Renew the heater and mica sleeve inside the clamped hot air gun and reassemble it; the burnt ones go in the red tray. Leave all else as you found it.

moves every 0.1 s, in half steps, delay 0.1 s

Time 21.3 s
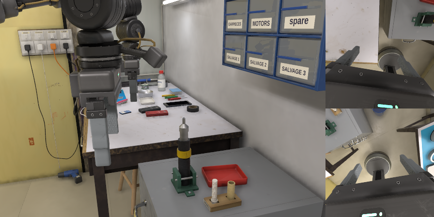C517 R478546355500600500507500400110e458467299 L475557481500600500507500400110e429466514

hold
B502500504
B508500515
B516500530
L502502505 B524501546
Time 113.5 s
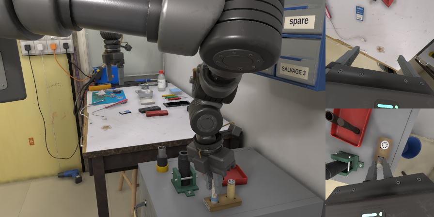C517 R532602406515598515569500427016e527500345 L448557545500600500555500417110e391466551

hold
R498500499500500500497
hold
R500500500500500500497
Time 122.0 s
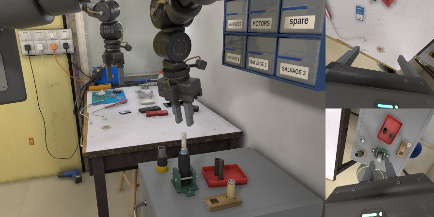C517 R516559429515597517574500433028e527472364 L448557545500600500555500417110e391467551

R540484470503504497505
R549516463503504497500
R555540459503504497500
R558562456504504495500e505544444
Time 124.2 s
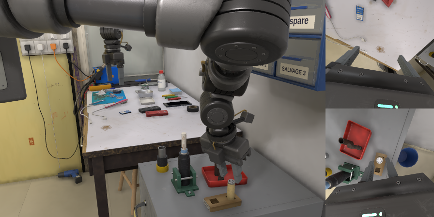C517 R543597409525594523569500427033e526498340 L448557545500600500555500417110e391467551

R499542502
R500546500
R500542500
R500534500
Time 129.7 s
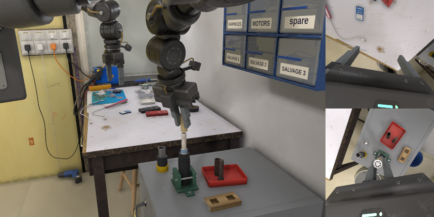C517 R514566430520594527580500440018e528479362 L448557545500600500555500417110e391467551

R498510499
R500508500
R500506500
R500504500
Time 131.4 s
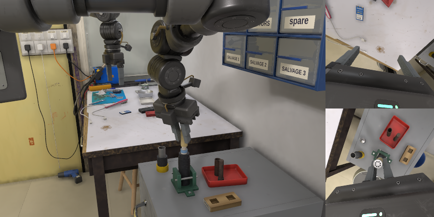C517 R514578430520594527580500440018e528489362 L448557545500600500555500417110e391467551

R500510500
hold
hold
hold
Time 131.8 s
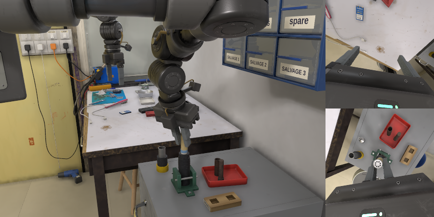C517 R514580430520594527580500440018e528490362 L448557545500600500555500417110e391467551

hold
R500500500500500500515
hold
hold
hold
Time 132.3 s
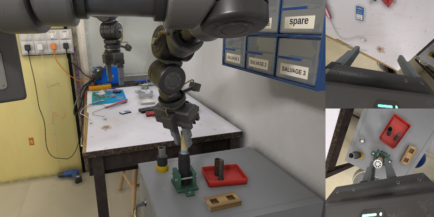C517 R514580430520594527580500440033e528490362 L448557545500600500555500417110e391467551

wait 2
R500494500
R500486500
R500470500e504470501
R498454499
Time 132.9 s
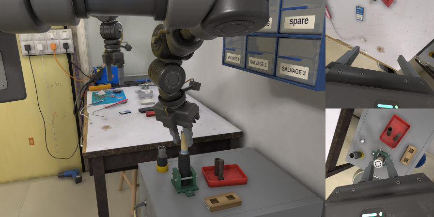C517 R514578430520594527580500440033e528488362 L448557545500600500555500417110e391467551

R498436499
R497426501497502503500
R498422506494504504500
R493426512493504506500
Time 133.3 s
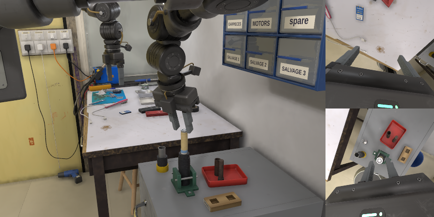C517 R513563430519595526579500439033e527477363 L448557545500600500555500417110e391466551

R488440521491504505500
R482462529491506507507
R474494539491506507500e485482565
R469522546490506509500
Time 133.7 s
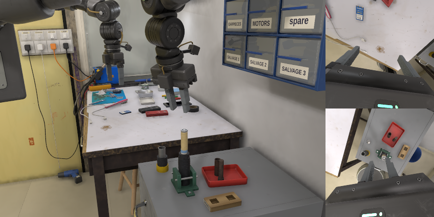C517 R511554435516597520577500437036e525469372 L448557545500600500555500417110e391467551

R467550551487508510500
R466570553487508510500
R468586550487508510500
R470590544489508513500
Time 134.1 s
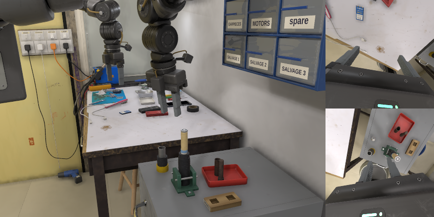C517 R504565445510599511574500433040e521477389 L448557545500600500555500417110e391467551

R474590539489508513500e474562565
R479582532489508511500
R483570526493506508500
R487554516493506506500
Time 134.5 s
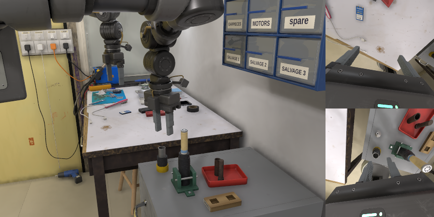C517 R499583453502600502570500429040e516490401 L448557545500600500555500417110e391467551

R494534509
R497518503
R500506500
R500502500
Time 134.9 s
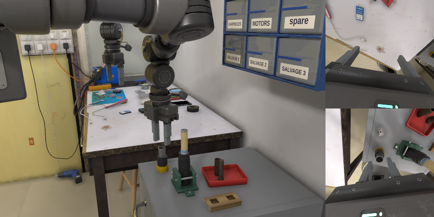C517 R498590455500600500569500427040e514494403 L448557545500600500555500417110e391467551

hold
R500500500499500502500
hold
hold
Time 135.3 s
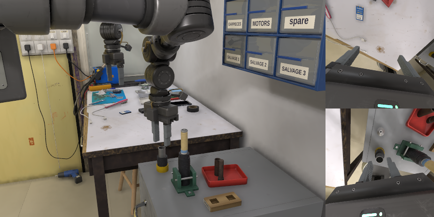C517 R498590455500600500569500427040e514494403 L448557545500600500555500417110e391467551

hold
R498504499
R498512499
R500526500
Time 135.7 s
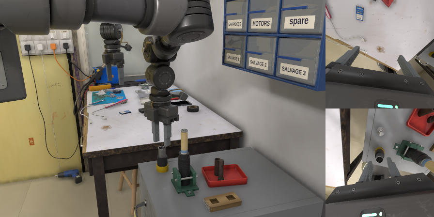C517 R498591455500600500569500427040e514495403 L448557545500600500555500417110e391467551

R500534500
R500538500
R501538498
R501530498
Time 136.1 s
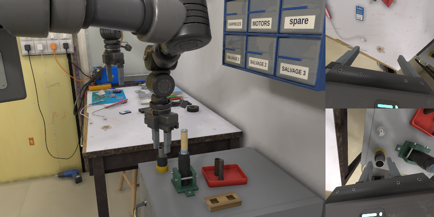C517 R498598455500600500569500427040e513500404 L448557545500600500555500417110e391467551

R498518499
hold
hold
hold
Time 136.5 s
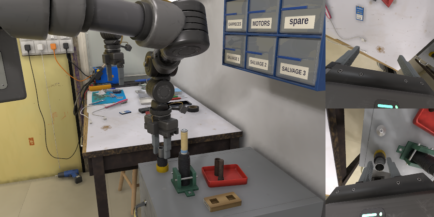C517 R497601455500600500569500427040e513502404 L448557545500600500555500417110e391467551

R502500501501500498492
hold
R500500500500500500492
R498498499500500500492
R500498500500500500492
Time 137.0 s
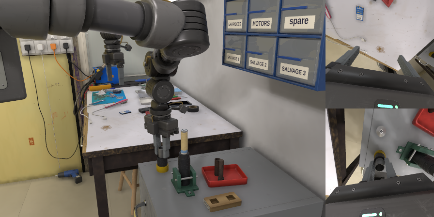C517 R498601455500600500569500427024e513502404 L448557545500600500555500417110e391467551

R500500500500500500492
hold
hold
R500500500500500500492
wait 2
R501496498
R501490498e503488499
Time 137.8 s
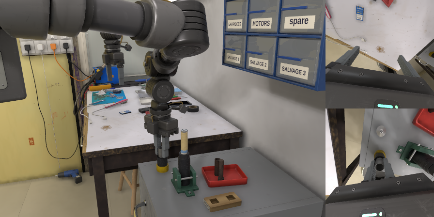C517 R498601455500600500569500427022e513502404 L448557545500600500555500417110e391467551

R500480500e504480501
R500472500
R498460499
R501450498
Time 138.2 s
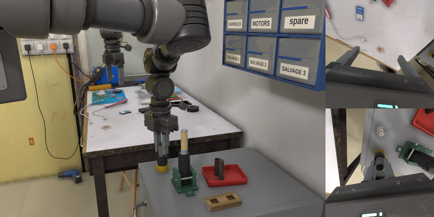C517 R498595455500600500569500427022e514497404 L448557545500600500555500417110e391467551

R501438498
R504426495
R505410493e512436485
R508400486e513422477
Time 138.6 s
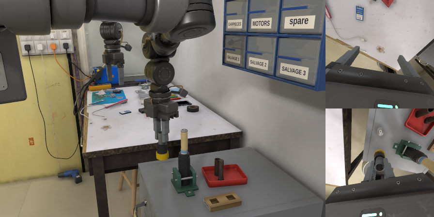C517 R498580454500600500569500427022e516487401 L448557545500600500555500417110e391467551

R512392479e508400475
R518392471e507402466
R528394462e509402450
R533406453e505408444
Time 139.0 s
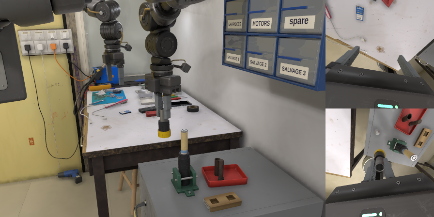C517 R502559448501600500569500427022e518468394 L448557545500600500555500417110e391467551

R539424444e508428435
R541444439e513454430
R540474441e517484436
R538498448e515498446
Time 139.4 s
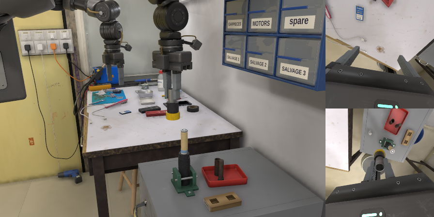C517 R509547438500600500569500427022e520457380 L448557545500600500555500417110e391467551

R527520463e514512465
R518526477e510516480
R508524486
R503516493
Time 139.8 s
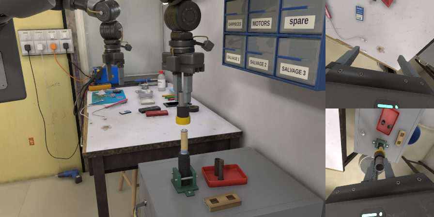C517 R514551431500600500569500427022e522460375 L448557545500600500555500417110e391467551

R501508498
hold
hold
hold
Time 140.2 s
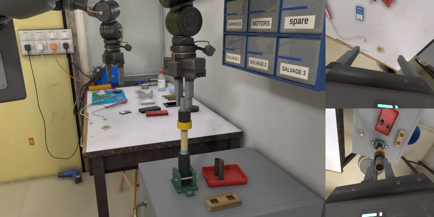C517 R514552431500600500569500427022e523461375 L448557545500600500555500417110e391467551

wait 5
R498500499
R498502499
R498506499
R500510500
R500514500
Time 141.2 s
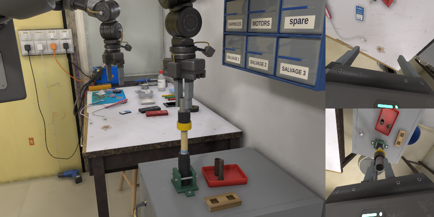C517 R514553431500600500569500427022e523462375 L448557545500600500555500417110e391467551

R500514500
R500512500
R500510500
R498508499
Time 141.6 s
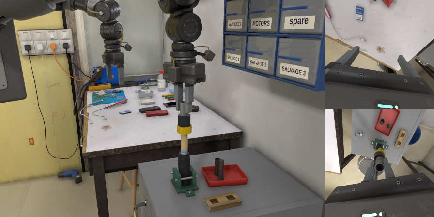C517 R514556431500600500569500427022e523464375 L448557545500600500555500417110e391467551

R498506499
hold
hold
hold
R500504500
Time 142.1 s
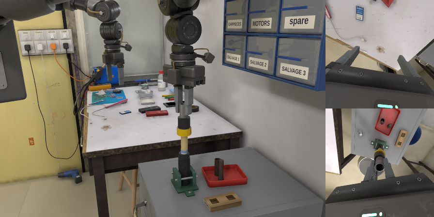C517 R514557431500600500569500427022e523464375 L448557545500600500555500417110e391467551

R500510500
R501520498
R501528498
R499536497
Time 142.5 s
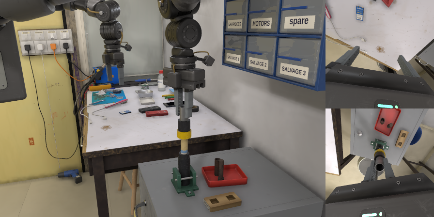C517 R514561431500600500569500427022e524467376 L448557545500600500555500417110e391467551

R498540499
R499538502
R499534502e502518507
R500526500
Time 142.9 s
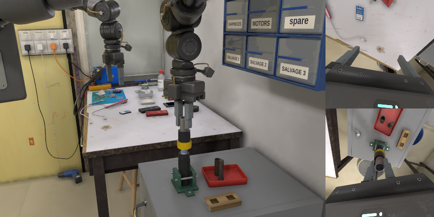C517 R514569431500600500569500427022e524472377 L448557545500600500555500417110e391467551

R499518497
R500510500
R500504500
R500502500
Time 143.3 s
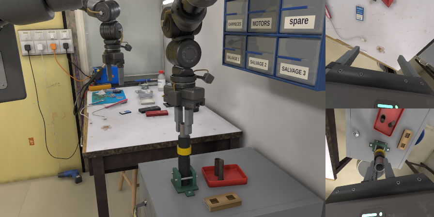C517 R514571431500600500569500427022e525474378 L448557545500600500555500417110e391467551

hold
hold
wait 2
R500502500
R500504500
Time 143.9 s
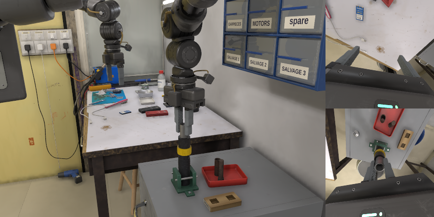C517 R514572431500600500569500427023e525474378 L448557545500600500555500417110e391467551

R500506500
R500506500
R498508499
R498506499
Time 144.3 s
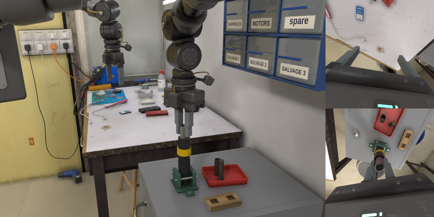C517 R514573431500600500569500427022e525475378 L448557545500600500555500417110e391467551

R500504500
hold
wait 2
R500500500500500500532
hold
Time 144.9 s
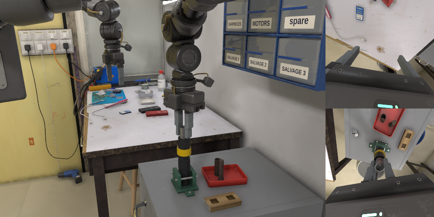C517 R514574431500600500569500427022e525476378 L448557545500600500555500417110e391467551

hold
hold
hold
hold
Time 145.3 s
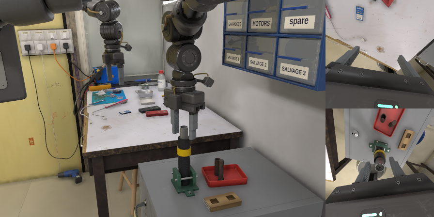C517 R514574431500600500569500427054e525476378 L448557545500600500555500417110e391467551

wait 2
R501504498
R501510498
R500518500
R500526500
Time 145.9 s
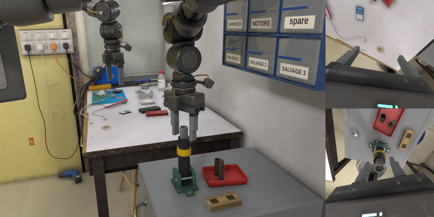C517 R514576431500600500569500427054e525477378 L448557545500600500555500417110e391467551

R500534500
R498540499
R500536500
R500530500
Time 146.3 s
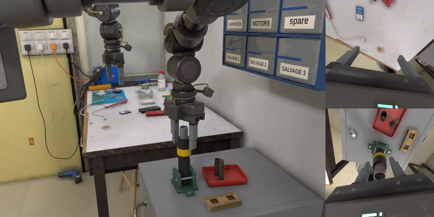C517 R514583431500600500569500427054e525483380 L448557545500600500555500417110e391467551

R500518500
R498512499
hold
hold
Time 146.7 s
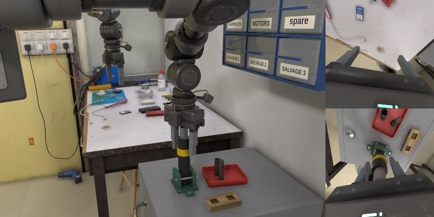C517 R514586431500600500569500427054e525485380 L448557545500600500555500417110e391467551

hold
R500500500500456500500e500484504
R500500500500412500500
R500498500500388500500
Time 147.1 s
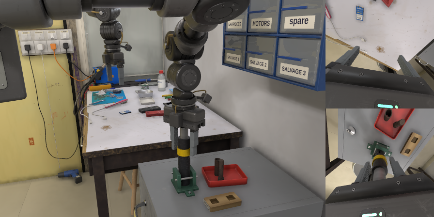C517 R514586431500600500586500450054e524483381 L448557545500600500555500417110e391466551

R498500499500386500500e496476511
R500498500500388500500
R500500500500388500500
R500498500500388500500e499496502
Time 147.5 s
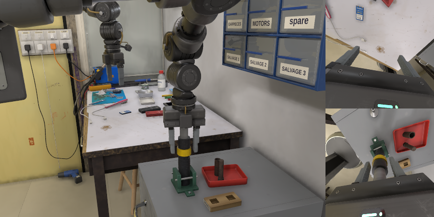C517 R514586431500600500596500527054e523478383 L448557545500600500555500417110e391467551

R498500499500386500500
R501500498500386500500e501506496
R500500500500394500500
R500500500500432500500
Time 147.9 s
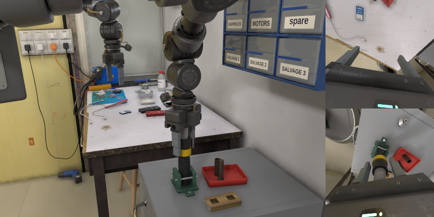C517 R514586431500600500550500587054e524479383 L448557545500600500555500417110e391467551

R500500500500472500500
hold
R500500500500500500460
R500500500500500500460
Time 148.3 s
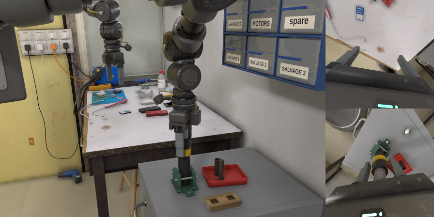C517 R514586431500600500538500592054e523478383 L448557545500600500555500417110e391467551

R500500500500500500460
R500500500500502500460
R500500500500508500490
R500500500500538500490
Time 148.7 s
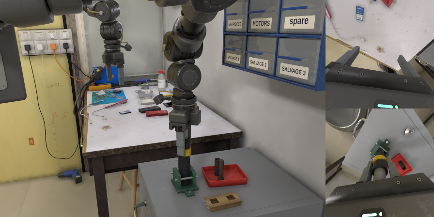C517 R514586431500600500542500591039e523478383 L448557545500600500555500417110e391467551

R500500500500574500490
R500500500500596500500e504516491
R500500500500600500500
R500500500500598500500
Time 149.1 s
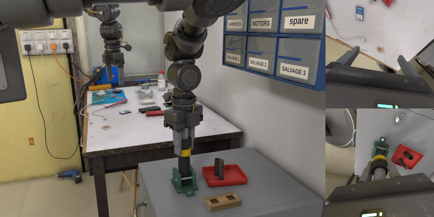C517 R514586431500600500589500546039e524482382 L448557545500600500555500417110e391467551

R500500500500598500500
R500500500500598500500e504518491
R500500500500598500500
R500500500500600500500
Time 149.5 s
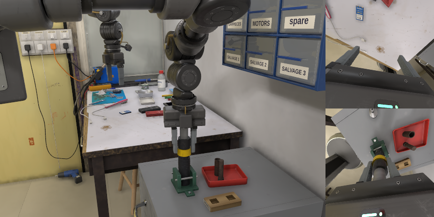C517 R514586431500600500599500487039e525486379 L448557545500600500555500417110e391467551

R500500500500600500500e502518490
R500500500500600500500
R500500500500592500500
R500500500500560500500e500504500
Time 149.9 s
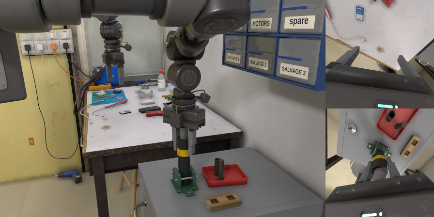C517 R514586431500600500564500423039e525490378 L448557545500600500555500417110e391467551

R500500500500524500500
hold
hold
R500500500500500500500
R500500500500500500510
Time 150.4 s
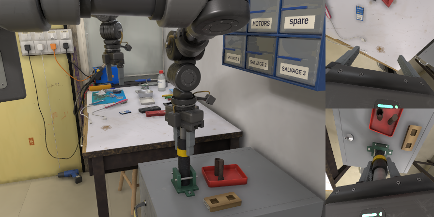C517 R514586431500600500561500421039e525489378 L448557545500600500555500417110e391466551

hold
hold
hold
R498498499500476500500
